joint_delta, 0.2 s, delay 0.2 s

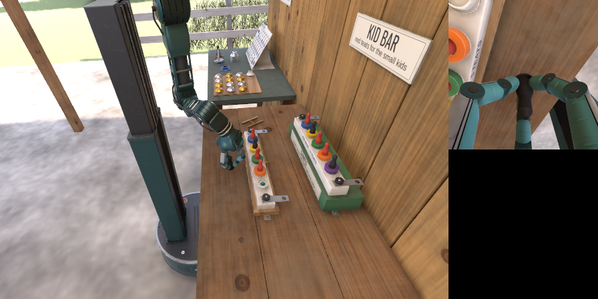R joints 71 -10 121 34 -88 126, 225 -233 112, 0 0 -100, -98 19 0, 17, tips 0 -15 152, 15 9 152, -15 9 152. Torso joints 840. Base. Camera 155 -908 747, 5 77 -64, 99 -11 -5

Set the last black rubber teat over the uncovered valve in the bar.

R399645352460552581485t500508497i492495496m510494495 B500500500
